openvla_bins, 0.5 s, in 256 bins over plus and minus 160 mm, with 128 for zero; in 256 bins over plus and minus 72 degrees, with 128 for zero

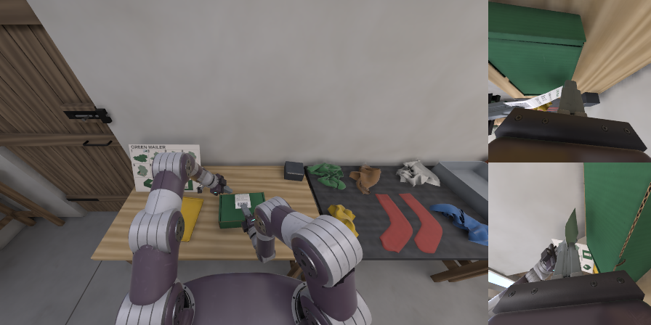R -1 220 797, -38 -58 72, 1 78 63, 0. L -80 155 882, 57 46 68, -7 -80 60, 0. Base. Camera 851, 0 -73 -69

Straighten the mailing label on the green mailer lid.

124 145 151 128 128 128 0 164 132 128 128 128 128 0 128 128 128
